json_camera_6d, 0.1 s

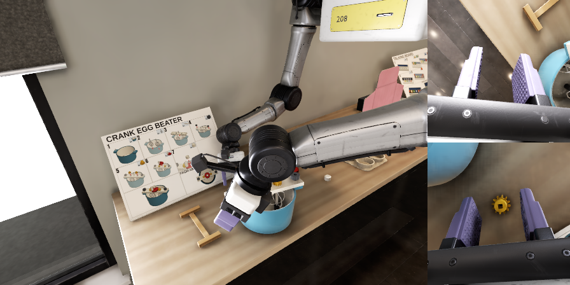R 70 139 848, 9 99 -11, -99 9 5, 48. L 29 146 486, -38 75 55, 32 -45 83, 38. Base. Camera 555, -11 -89 -44
{"right": {"position": [0.070, 0.139, 0.848], "rotation": [-0.064, -0.100, -0.993, -0.994, 0.093, 0.055], "gripper": 0.048}, "left": {"position": [0.029, 0.146, 0.486], "rotation": [-0.869, -0.490, 0.071, 0.322, -0.449, 0.834], "gripper": 0.038}, "base": [0.000, 0.000, 0.000]}

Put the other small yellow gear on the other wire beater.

{"right": {"position": [0.071, 0.142, 0.848], "rotation": [-0.064, -0.099, -0.993, -0.994, 0.092, 0.055], "gripper": 0.048}, "left": {"position": [0.029, 0.146, 0.486], "rotation": [-0.869, -0.490, 0.071, 0.322, -0.449, 0.834], "gripper": 0.038}, "base": [0.000, 0.000, 0.000]}
